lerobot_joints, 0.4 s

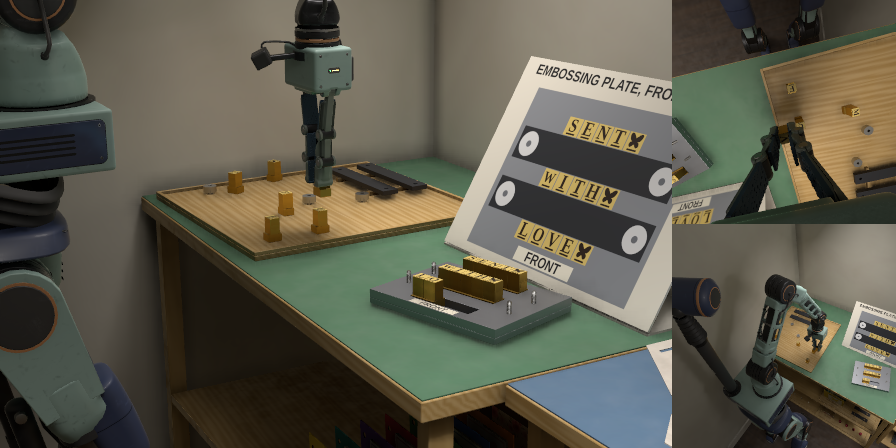R joints 0 28 -10 125 11 28 -21, 412 -57 113, -1 1 -100, -4 100 1, 15. Torso joints 413. Base. Camera -292 -1476 498, 44 85 -28, 89 -46 -2
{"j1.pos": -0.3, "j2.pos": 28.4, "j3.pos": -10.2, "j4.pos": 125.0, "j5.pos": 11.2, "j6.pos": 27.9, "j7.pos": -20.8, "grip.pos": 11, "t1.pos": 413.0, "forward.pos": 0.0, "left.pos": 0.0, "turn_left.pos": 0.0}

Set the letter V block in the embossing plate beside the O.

{"j1.pos": 23.0, "j2.pos": 31.3, "j3.pos": -2.5, "j4.pos": 118.3, "j5.pos": 2.5, "j6.pos": 30.7, "j7.pos": -65.5, "grip.pos": 0, "t1.pos": 412.3, "forward.pos": -0.1, "left.pos": 0.0, "turn_left.pos": 0.0}
